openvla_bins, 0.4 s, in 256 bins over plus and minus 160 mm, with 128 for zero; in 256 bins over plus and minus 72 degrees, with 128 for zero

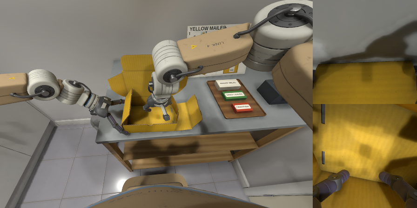R -1 19 556, -10 33 94, -96 23 -18, 47, tips 0 -33 146, 0 30 147. L -129 57 548, 71 42 57, -4 -78 62, 126, tips 0 79 143, 0 -80 142. Base. Head -5 52. Camera 1304, 0 -62 -79

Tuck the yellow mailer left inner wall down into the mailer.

123 115 90 129 94 87 108 128 130 128 128 128 128 128 128 128 128 128 128 255 128 128 128 128 128 128 128 128 128 128 128
